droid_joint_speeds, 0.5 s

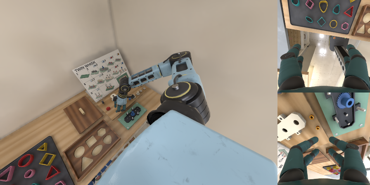R joints 51 77 -83 113 -104 48 71, 408 -276 87, 17 28 -94, -83 56 2, 26, tips 19 -21 131, 19 21 131, -19 21 131, -19 -21 131. L joints -45 80 54 132 90 -101 125, 328 363 288, 0 0 -100, 0 -100 0, 112, tips 19 66 131, 19 -66 131, -19 -66 131, -19 66 131. Torso joints 874. Base. Head -56 51. Camera 95 -64 689, 35 -53 -77, -83 -56 0

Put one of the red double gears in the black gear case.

[0.10, -0.71, 0.17, -0.54, -0.44, 0.64, 1.78, 0.77, 0.000, 0.000, 0.000, 0.000, 0.000, 0.000, 0.000, 0.000, 0.000, 0.000, 0.000, 0.000, 0.00, -0.01, 0.00, 0.01, 0.00, 0.00, 0.00, 0.00, 0.000, 0.000, 0.000, 0.000, 0.000, 0.000, 0.000, 0.000, 0.000, 0.000, 0.000, 0.000, 0.000, 0.000, 0.000, 0.000, 0.00, 0.00]
